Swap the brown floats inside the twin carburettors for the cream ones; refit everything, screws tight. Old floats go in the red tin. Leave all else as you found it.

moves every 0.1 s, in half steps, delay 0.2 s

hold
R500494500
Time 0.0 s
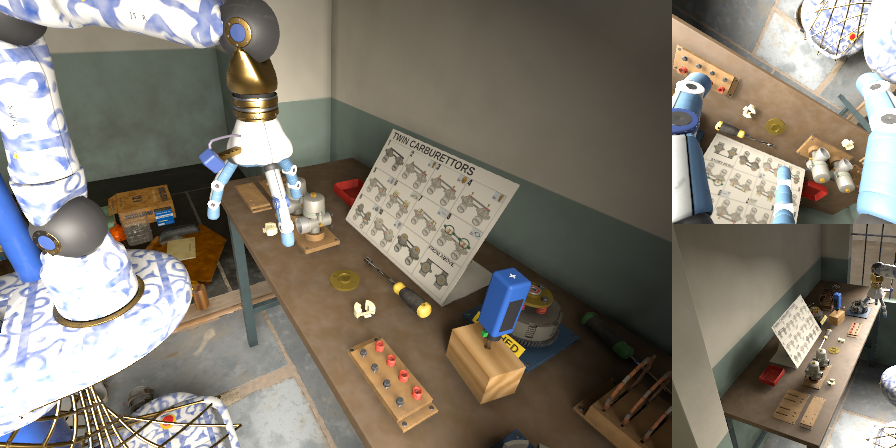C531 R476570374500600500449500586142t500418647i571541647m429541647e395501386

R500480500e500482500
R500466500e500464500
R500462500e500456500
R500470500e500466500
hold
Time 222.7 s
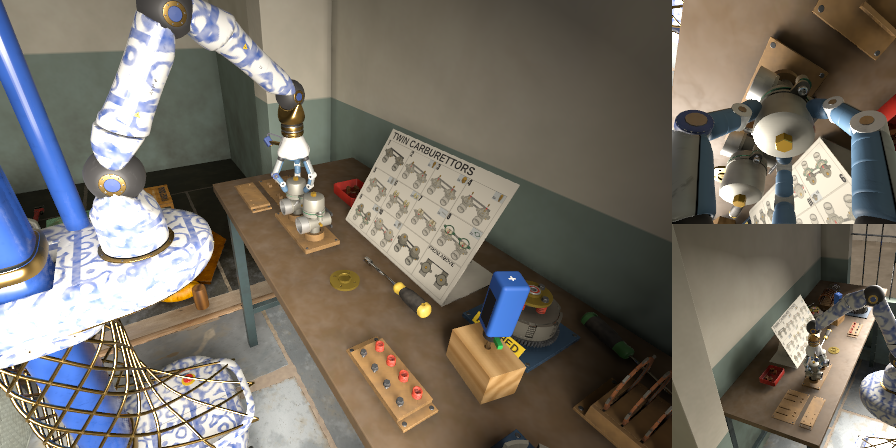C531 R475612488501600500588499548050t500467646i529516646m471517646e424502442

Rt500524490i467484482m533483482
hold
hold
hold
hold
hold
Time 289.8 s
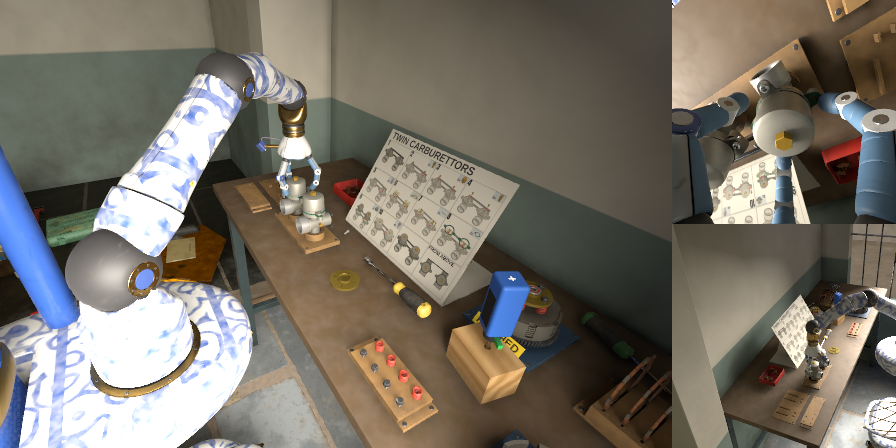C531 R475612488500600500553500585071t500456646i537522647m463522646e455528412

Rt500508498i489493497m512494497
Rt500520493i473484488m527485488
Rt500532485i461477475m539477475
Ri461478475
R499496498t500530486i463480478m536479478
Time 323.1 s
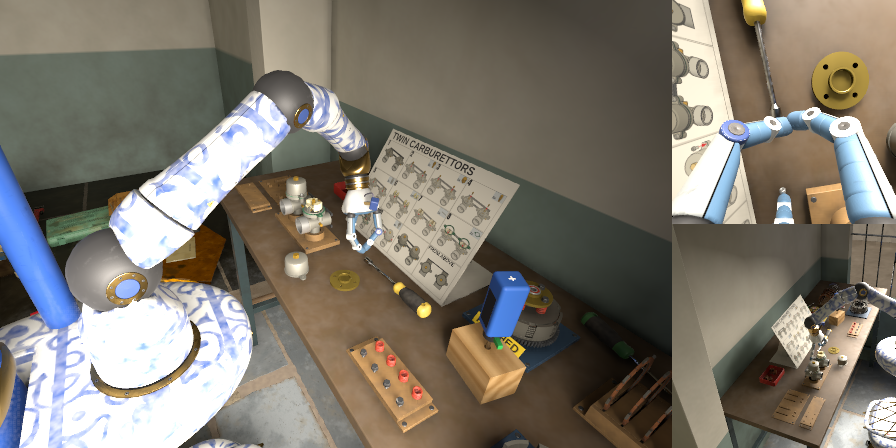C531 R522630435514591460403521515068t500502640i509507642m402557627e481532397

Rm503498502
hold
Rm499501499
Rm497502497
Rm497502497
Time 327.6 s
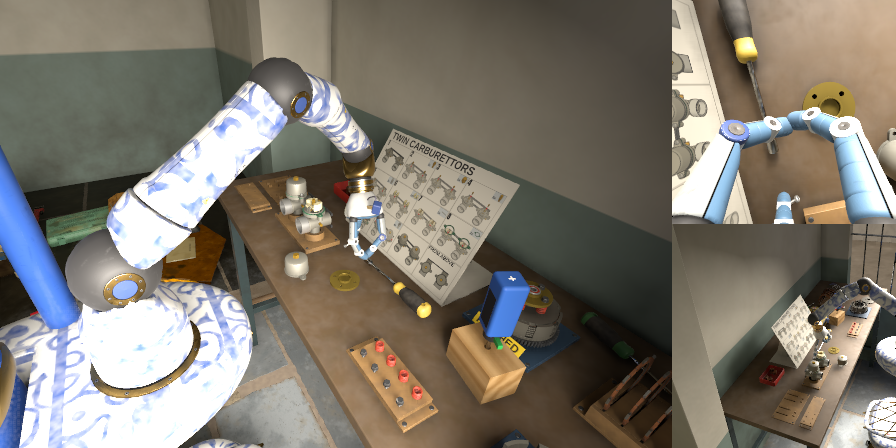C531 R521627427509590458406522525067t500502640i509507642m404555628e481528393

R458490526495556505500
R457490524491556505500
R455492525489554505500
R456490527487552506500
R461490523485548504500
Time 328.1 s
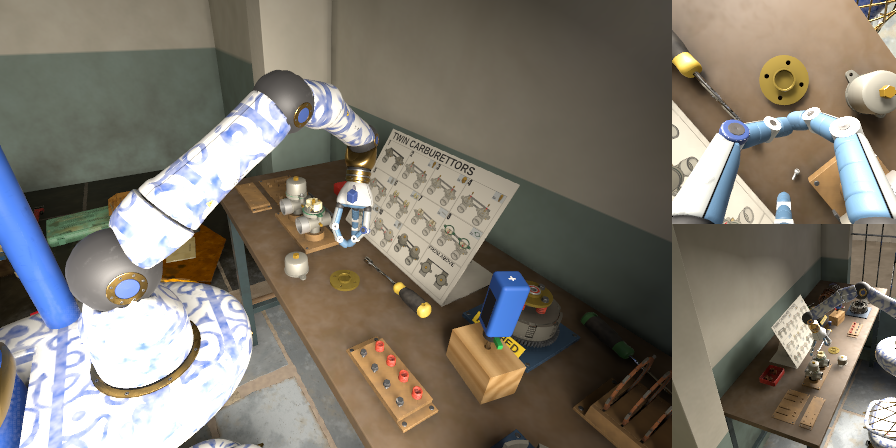C531 R510624433484588455429521567067t500502640i509507643m404555628e481535399

R466494518485542504500
R475496513488530503500
R486496508492518502500
hold
R498500501
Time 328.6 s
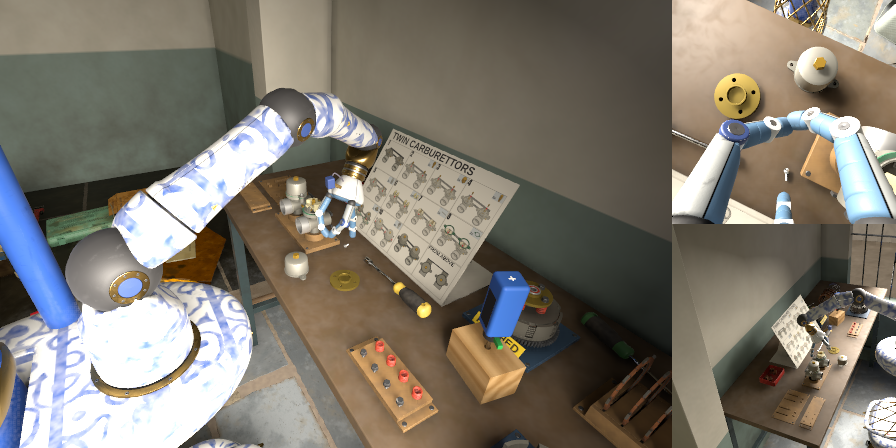C531 R500622439464581454457529585067t500502640i509507643m404555628e481541404

hold
R500500500500500500500
R498500499
R492502492
R484506488
R486510487
R492510492
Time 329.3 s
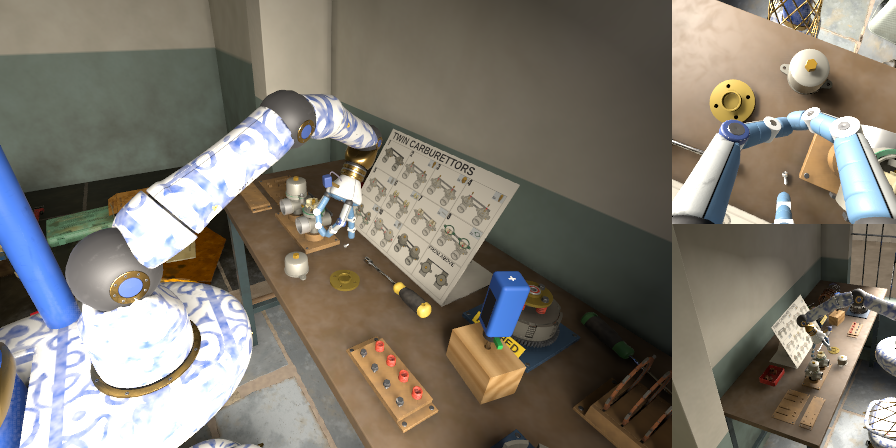C531 R498622438463581454458530586067t500502640i509507643m404555628e481539403

R495510495
R497510497
R496508493
R492504486
R487500483m498502498
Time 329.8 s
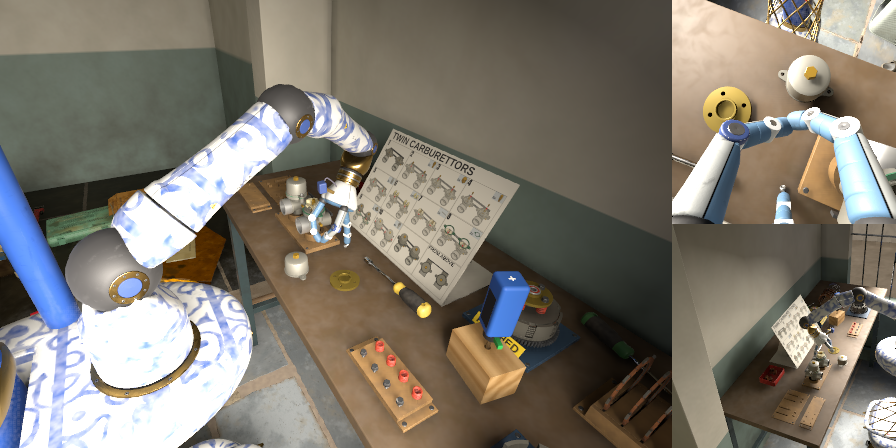C531 R496625436463581454458530586067t500502640i509507643m404555628e481538402

R487498483m497502497
R489500482m497502497
R487500483
R487498485m502499502
R487500483m503498503
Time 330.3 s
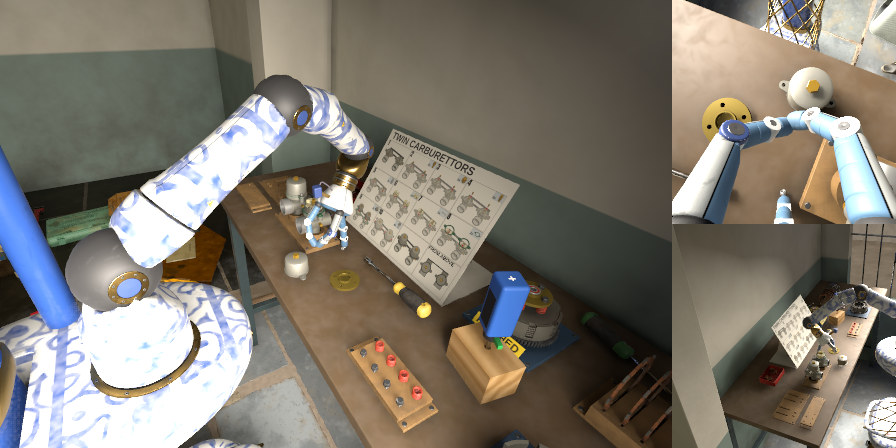C531 R493625431463581454458530586070t500502640i509507643m400558624e480533399

R489500482
R489500484m501499501e503488487
hold
hold
Rm500501500
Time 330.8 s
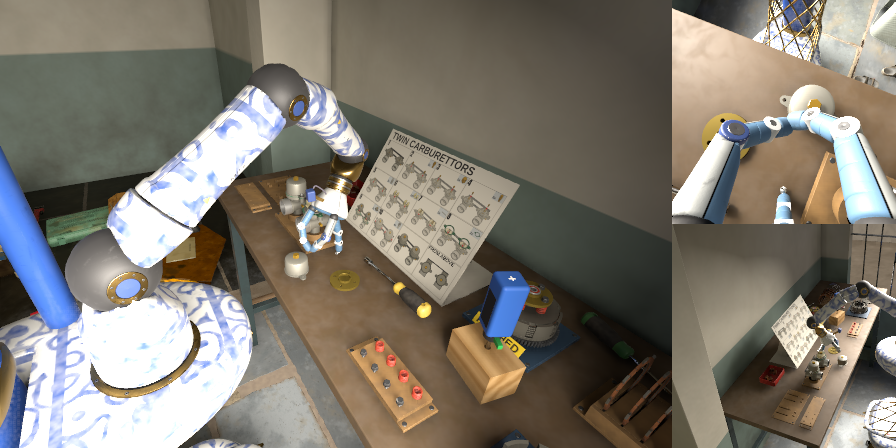C531 R490625427463581454458530586068t500502640i509507643m403556627e480530396

Rm499501499
R499498498
Rm500499500
R500500500
hold
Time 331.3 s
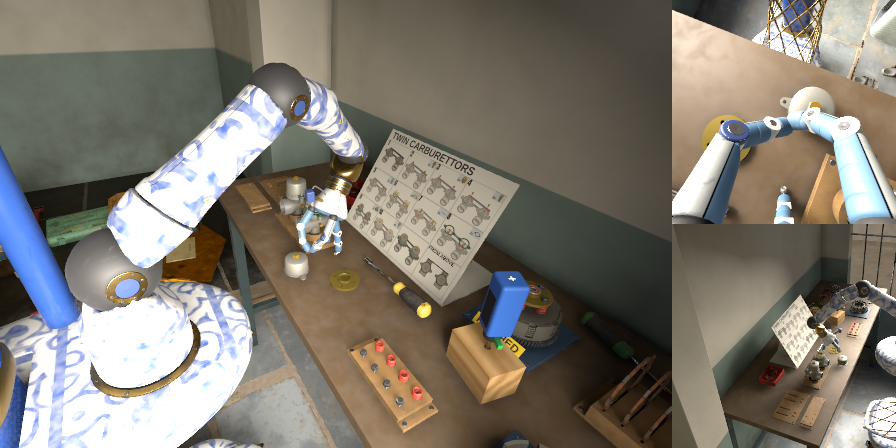C531 R490625427463581454458530586068t500502640i509507643m402557626e480530396

hold
Rm499501499
Rm498502498
hold
Rm500501500
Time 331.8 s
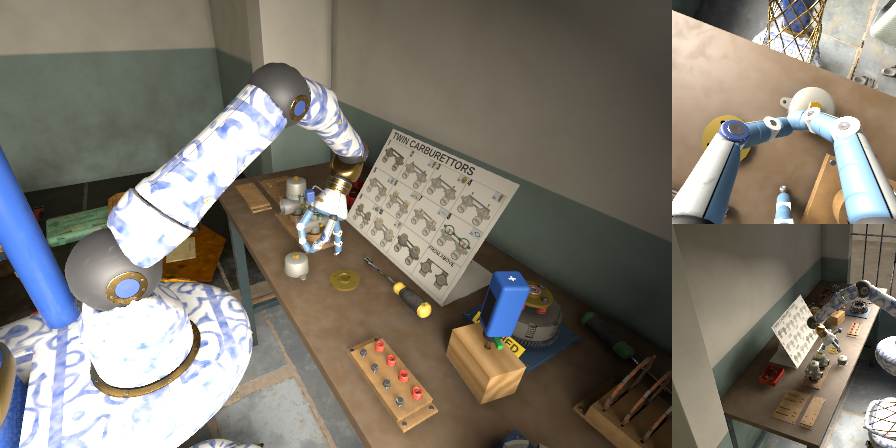C531 R490625427463581454458530586068t500502640i509507643m402556627e480530396

Rm501499501
hold
hold
hold
hold
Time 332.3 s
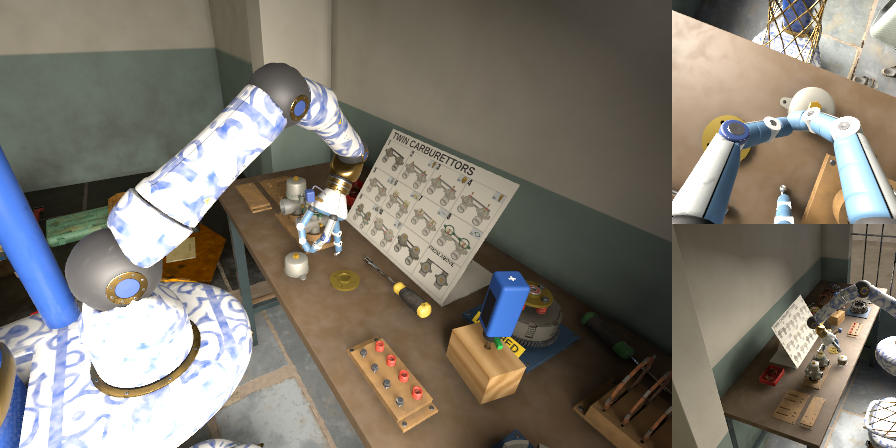C531 R490625427463581454458530586068t500502640i509507643m402556627e480530396

hold
R493500490
R486500481
R485498477m501500501
R485498477
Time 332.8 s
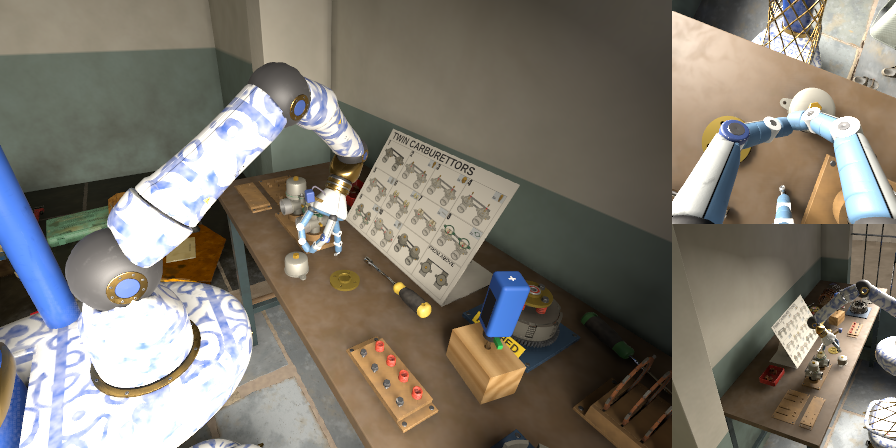C531 R489625426463581454458530586068t500502640i509507643m402556626e479528395

R485500477
R483500478
R483498478
R485500477m501499501
R485500477m500499500
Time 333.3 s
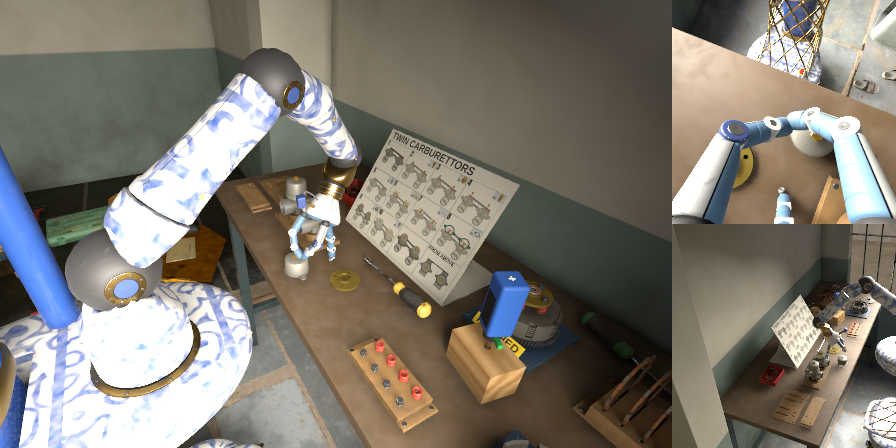C531 R484625420463581454458530586068t500502640i509507643m402557627e477523391

R486498479m500500499
R487492483
R492486488m499501499
R496480495
R500476500
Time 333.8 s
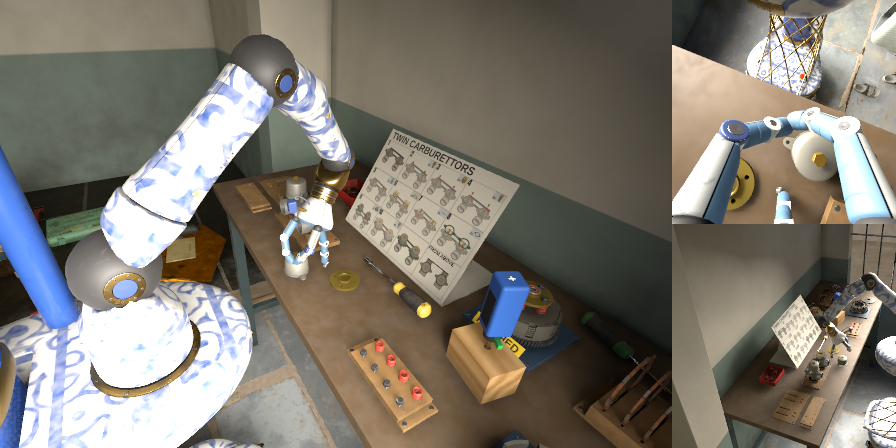C531 R481624414463581454458530586066t500502640i509507643m405555629e475519388

R500484500
R500494500
hold
hold
R488486503505502496500
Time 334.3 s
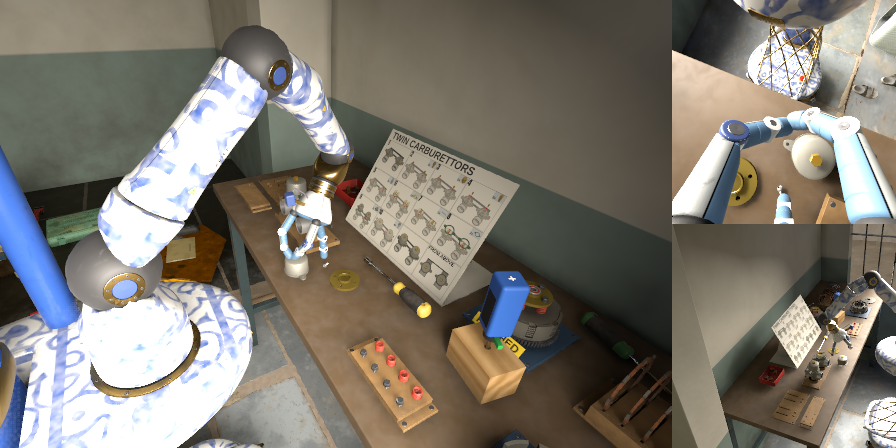C531 R481620414463581454458530586068t500502640i509507643m402556627e474517387

R475472507510506491500
R452470515515508486500
R435480528518510483500
R421498537518512483500
R416516542519514484500
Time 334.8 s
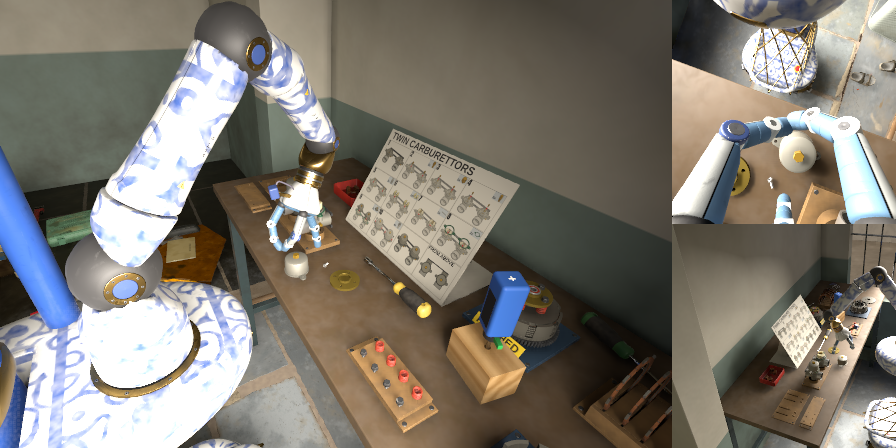C531 R471615418469588465466524591068t500502640i509507643m402556627e465508382

R420524549517514485500
R430526555517514485500
R444530561515512486500
R460534565513510488500
R470536571511510489500
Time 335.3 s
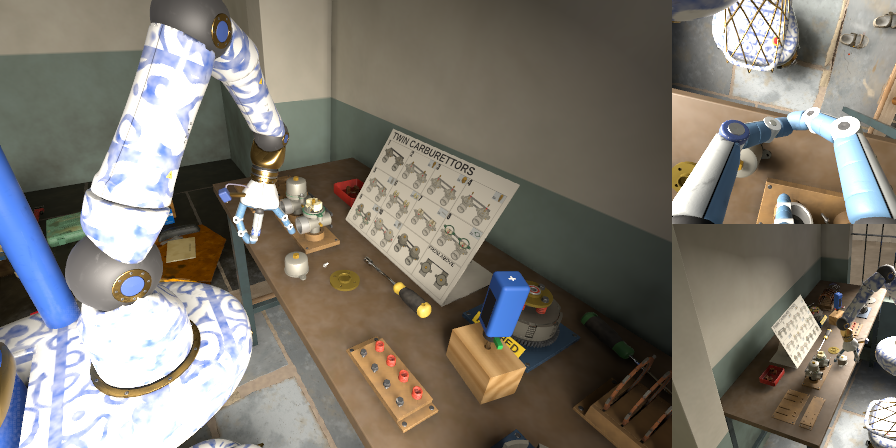C531 R452622432480596481480515597068t500502640i509507643m402556627e454505385

R476534569511510489500
R488530561509508489500
R509522554508506492500
R526516542
R538510531504500499500
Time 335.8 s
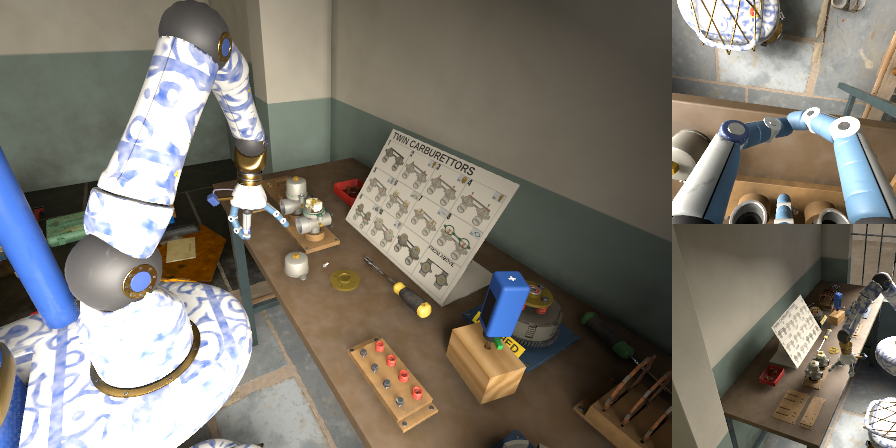C531 R447631450489599491489508599068t500502640i509507643m402556627e452512397

R543508527
R542506526501500498500
R537506521
R529504515
R517502510
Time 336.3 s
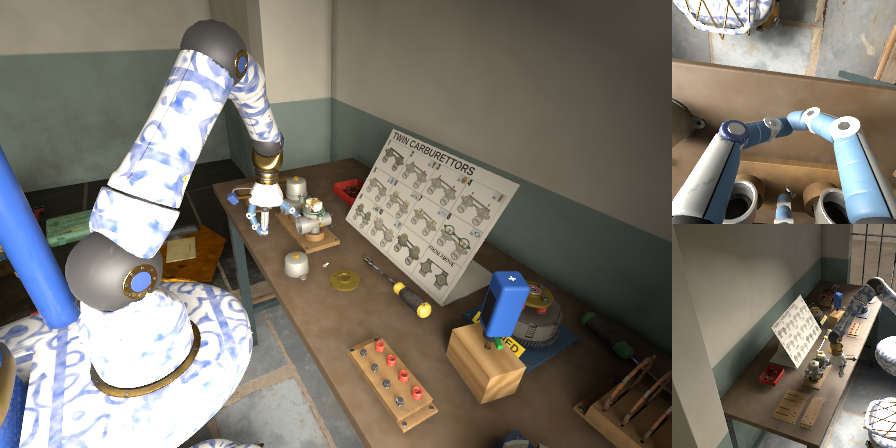C531 R458633458490599492490507599068t500502640i509507643m402556627e457517401

R505500503502500499500
R498500501
hold
R500500500
hold
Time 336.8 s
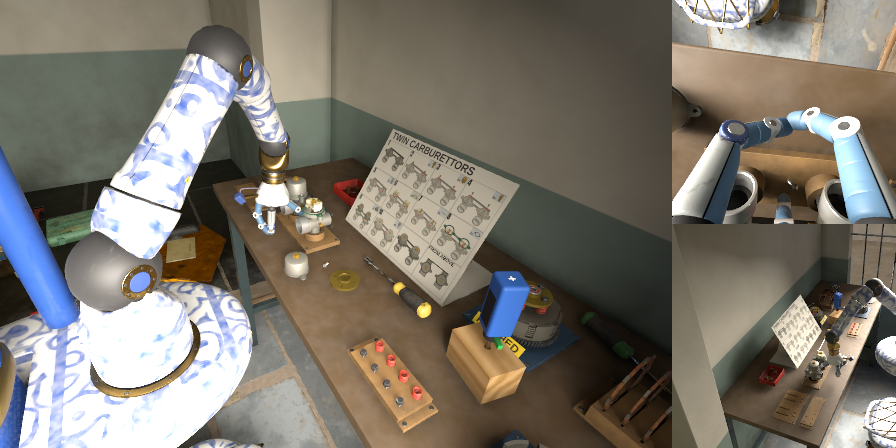C531 R460633459490599493490506599068t500502640i509507643m402556627e458518402

R504502499498498501500
R510510499497496503500
R511514501497496505500
R504512501497496505500
R497506503499496502500
R491500507499498502500
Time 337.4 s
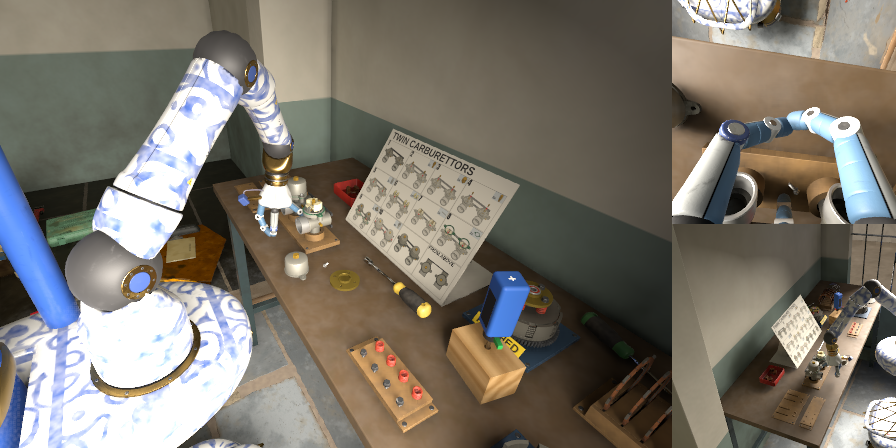C531 R461636459488599490487508599068t500502640i509507643m402556627e460521403

R490496507499498502500
R489494505497498503500
R488494503495498505500
R488494501495496505500
R487492497495496505500
